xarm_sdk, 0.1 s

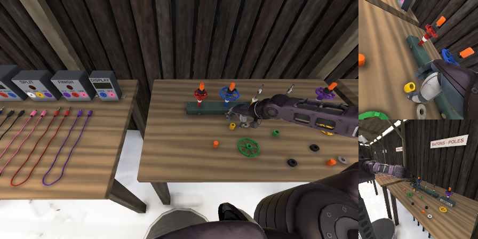R 406 -383 46, 0 0 -100, 96 28 0, 39, tips 13 13 105, 20 65 105, 6 65 105, -8 33 55, -18 33 50. Base. Camera 121 -28 557, 58 -20 -79, -33 -95 0
arm.set_servo_cartesian([406.2, -383.4, 45.6, 179.8, -0.1, 106.3])
arm.set_gripper_position(416)
arm.move_thumb(13.0, 12.9, 104.6)
arm.move_index(20.1, 64.9, 105.4)
arm.move_middle(5.6, 64.9, 104.9)
arm.move_ring(-8.4, 33.3, 55.1)
arm.move_little(-18.0, 33.1, 50.0)
base.move(0.0, 0.0, 0.0)

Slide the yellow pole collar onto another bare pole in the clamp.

arm.set_servo_cartesian([406.5, -383.7, 34.0, 179.9, -0.1, 106.3])
arm.set_gripper_position(316)
arm.move_thumb(13.0, 17.8, 104.6)
arm.move_index(20.1, 60.0, 105.4)
arm.move_middle(5.7, 60.9, 104.9)
arm.move_little(-17.6, 33.1, 49.7)
